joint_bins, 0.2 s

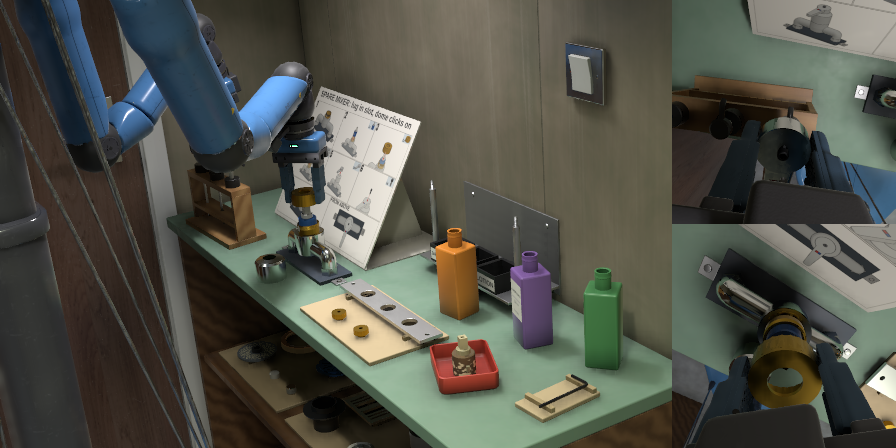R joints -39 24 76 0 -100 1, 469 98 145, 0 0 -100, 61 -79 0, 51. L joints 18 1 123 0 -110 -23, 444 332 237, 23 8 -97, -8 -99 -10, 38. Torso joints 785. Base. Camera -453 -1584 801, 47 81 -35, 84 -54 -10

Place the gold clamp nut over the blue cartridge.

128 128 116 128 139 128 111 128 128 128 128 128 128 76 128 128 128 128
